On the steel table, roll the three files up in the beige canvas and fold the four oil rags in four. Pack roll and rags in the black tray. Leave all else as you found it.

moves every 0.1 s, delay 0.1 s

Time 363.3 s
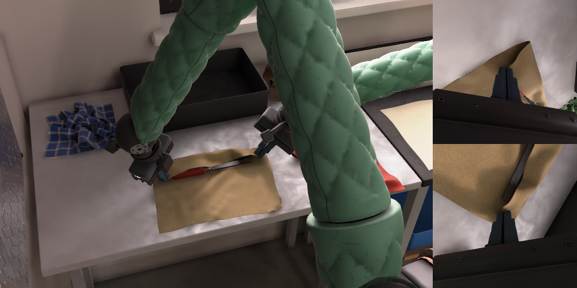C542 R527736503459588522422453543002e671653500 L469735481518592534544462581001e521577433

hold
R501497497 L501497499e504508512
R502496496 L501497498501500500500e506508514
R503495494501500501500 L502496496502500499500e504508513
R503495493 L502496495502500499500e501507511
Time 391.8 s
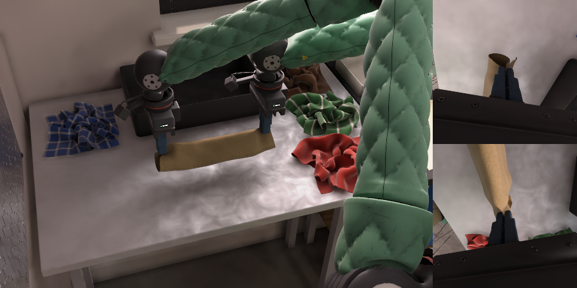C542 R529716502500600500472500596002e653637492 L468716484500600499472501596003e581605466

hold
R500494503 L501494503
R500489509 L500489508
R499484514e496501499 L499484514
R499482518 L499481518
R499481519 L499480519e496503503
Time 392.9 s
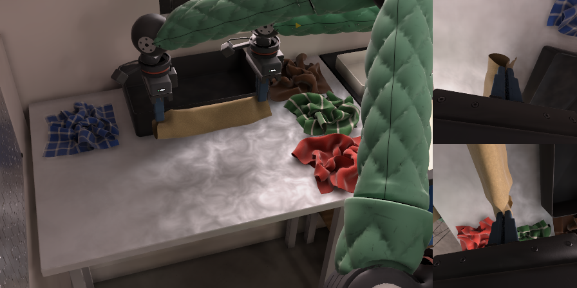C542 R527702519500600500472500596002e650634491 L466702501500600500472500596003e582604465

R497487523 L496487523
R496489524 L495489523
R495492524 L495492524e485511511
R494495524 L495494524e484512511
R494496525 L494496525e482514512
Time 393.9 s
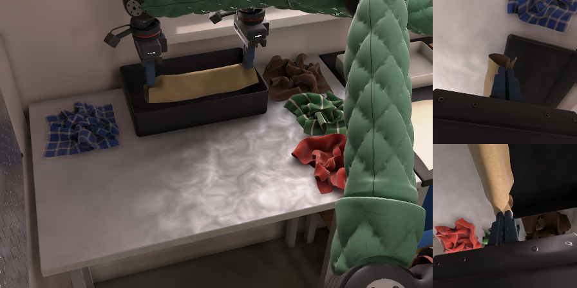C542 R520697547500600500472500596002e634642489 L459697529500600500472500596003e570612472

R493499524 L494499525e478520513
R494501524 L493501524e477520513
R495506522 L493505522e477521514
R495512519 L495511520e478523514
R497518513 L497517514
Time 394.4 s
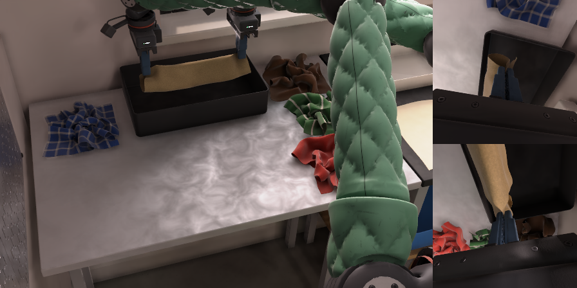C542 R516700560500600500472500596002e620650485 L455701542500600500472500596003e563618477

R500522507 L499520508
R502521502 L501520503
R502518500 L501517501
R502513499 L500512500
R501509498 L500509499
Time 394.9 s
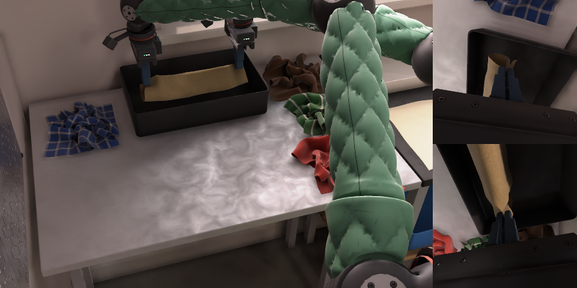C542 R516711563500600500472500596002e618657486 L455712545500600500472500596003e561624480

R501503498
R502500498
L502497499
hold
hold
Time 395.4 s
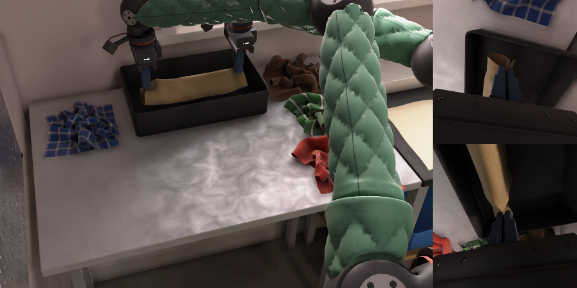C542 R516713563500600500472500596002e619657486 L455713545500600500472500596003e561625480

hold
hold
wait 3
R502501498 L501500499
R502504498 L501504498
R502508498 L501508498
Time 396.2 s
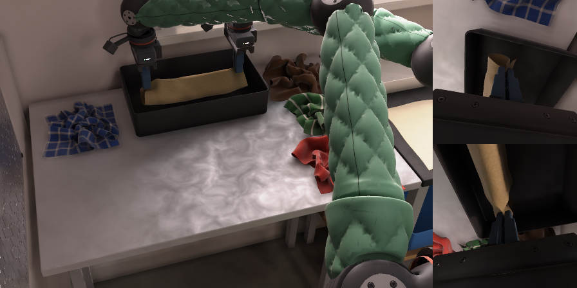C542 R516713563500600500472500596002e619658486 L455714545500600500472500596003e561625480

R502511497 L501510498
R502511497 L502510498
R502511497 L502510498e489514507
R503510496 L502510496499500500500e490513506
R503510494499500500500 L502509494
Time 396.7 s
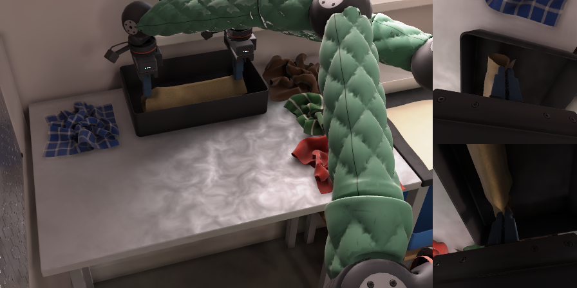C542 R515720562500600500472500596002e620661488 L455720544500600500472500596003e561627481

R504508492498500500500 L503508492498500499500
R505507490497500499500 L504506491497500499500
R505507489496500499500 L504506489496500499500
R505507487495500499500 L504506488496500499500
R505506487495500499500 L504506488495500499500
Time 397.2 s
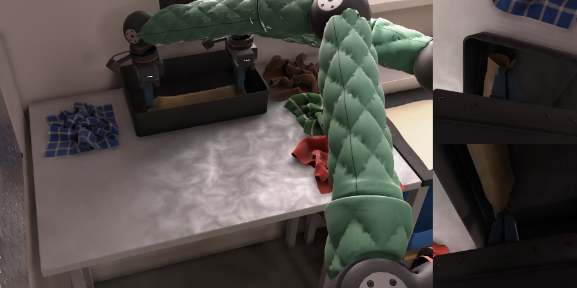C542 R517725558501600495472505596002e622663489 L456725540501600494472506596003e561630482

R505506487495500498500 L505506488494500498500
R505506488494500498500 L505506488494500498500
R504506488494500498500 L503506489494500498500
R504507488494500498500 L504506489494500498500
R504508489495500498500 L503507489495500499500
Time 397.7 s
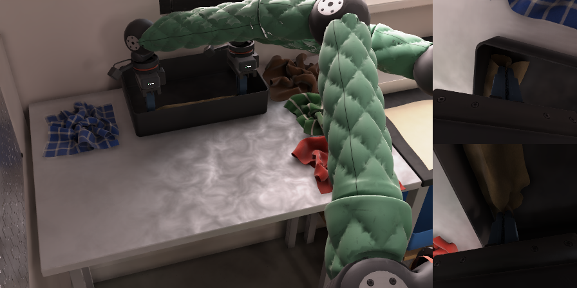C542 R518729552504599485472516595002e622666490 L458730534505599484472516595003e561633484

R505508491495500499500 L503507490495500499500
R504506492496500499500 L503506493496500499500
R504504494497500499500 L503504495497500499500
R502503495498500499500 L502502496498500500500
hold
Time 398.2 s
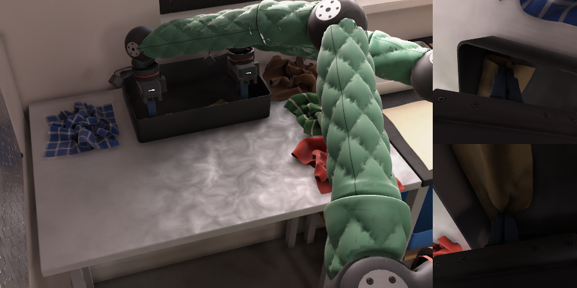C542 R520734549507597477473523593002e622670490 L459734531507597477473524593003e561637485

R502499497
hold
hold
L501498498
hold
hold
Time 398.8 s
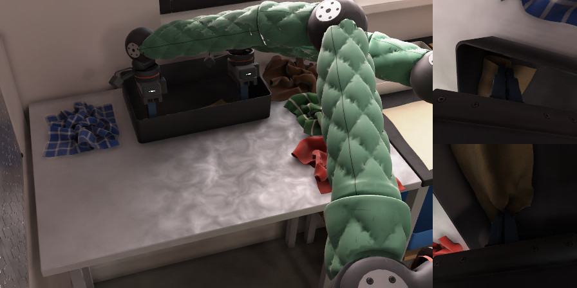C542 R519734549507597477473524593002e622670490 L459734530506597477472524593003e562637485

hold
hold
R503498498
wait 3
L501498499
R502497498 L501496499
R502495497 L502494498
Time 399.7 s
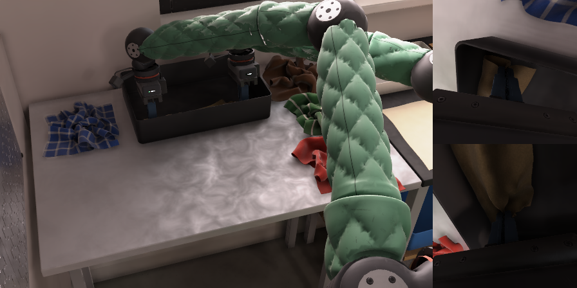C542 R520734548507597477473524593002e622670490 L459734530506597477472524593003e562637485

R502492496 L502491497
R503489495 L503488496
R503487495 L503486495500500499500
R503487495500499501500 L502486495e491500500
R502487495 L501487495
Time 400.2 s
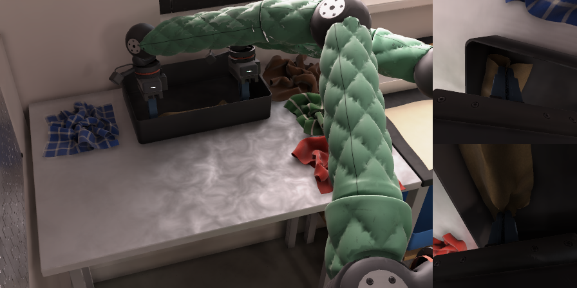C542 R520730547507597477473524593002e625667491 L459729529507597477473524593003e563633484

R502486496 L502487497
R502486497 L502486498
R502487498 L502485498
R502489499 L501488500
R501492502 L500492503
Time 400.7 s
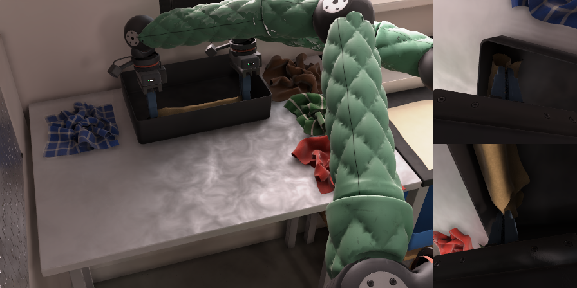C542 R520724546506597477472524593002e625663491 L460723528507597477473524593003e563630482

R499496506 L498496506
R498500508 L497500509
R498503509 L497503510
R499504509502500500500 L498503510502499501500
R500504509503500501500 L499503510503500501500
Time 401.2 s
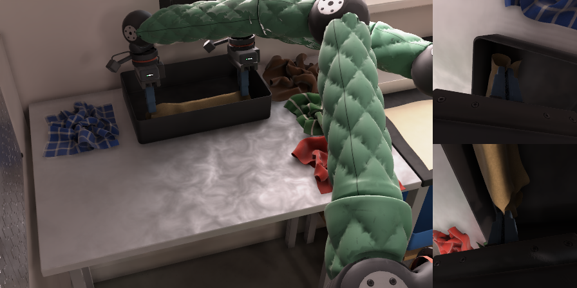C542 R519724550506597477472524593002e619666488 L458724533507597477473524593003e561633484

R500504508504500501500 L499503509504500501500
R499505508504500501500 L498503509504500501500
R498505508504500501500 L497504510504500501500
R498505509505500501500 L497505511504500501500e487512504
R499504510506500502500 L498505510505500502500e488509503
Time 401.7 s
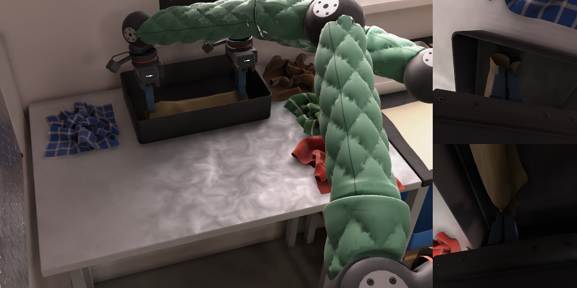C542 R517727556505599484472517594002e616668487 L457727538505598483472517594003e558634484

R499504509506500502500 L498503510506500502500e490509503
R500504509506500502500 L498503510507500502500
R499504509507500502500 L498504511507500502500
R498505510507500503500 L497504511507500502500
R498505510507500503500 L497504511507500503500
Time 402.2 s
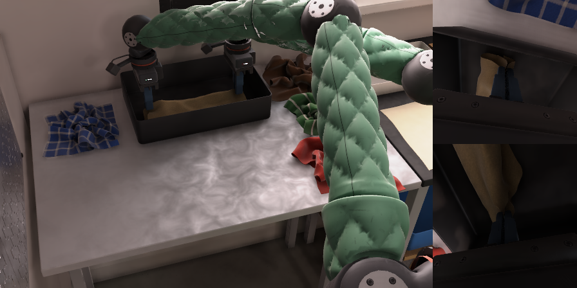C542 R516730562502600495471506596002e616668487 L455730545502600494472506596003e557634484

R498504511508500503500 L498504511508500503500
R498503510508500503500 L499503510508500503500
R499502508508500502500 L498502509508500502500
R500502506506500502500 L498501507506500502500
R500501504505500502500 L499501505505499502500
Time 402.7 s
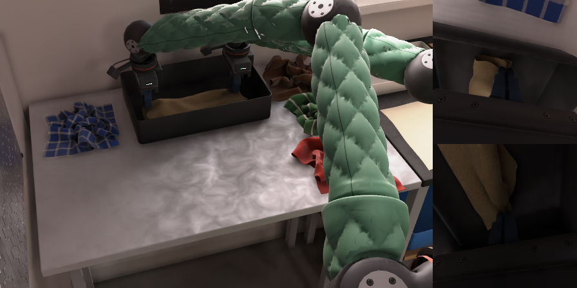C542 R514733568497600508471492595002e618668488 L453733550498600508472492596003e557633484

R501501502503500501500 L501500503
R501499500
Re483510491
hold
hold
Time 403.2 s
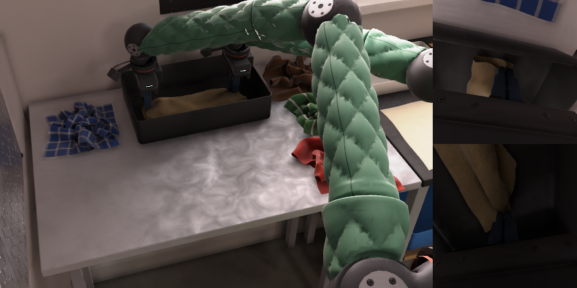C542 R513734570496599511471488595002e618666488 L453734552497599511471489595003e558633484

hold
hold
R501498501502500501500 L500498502502501501500
R500497504504500502500 L499497505504500501500
R499497507506500502500 L498496508507500502500
R498497509508500502500 L498496510508500502500
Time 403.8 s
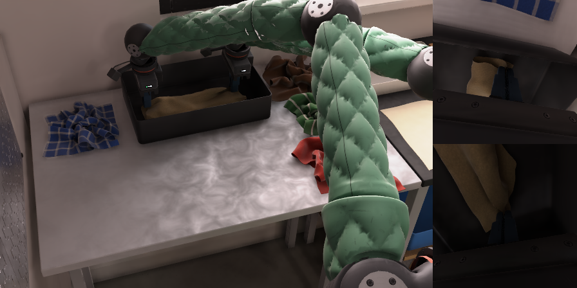C542 R513734571495599515472484595002e619666488 L452734553496599515471485595003e557632483

R498496510509500502500 L498496511508500503500
R498496510509500503500 L498497511508500503500e489505502
R498497510508500503500 L498497511509500503500
R498497511508500503500 L497497510509500502500
R498498510508500503500 L497498510508500502500
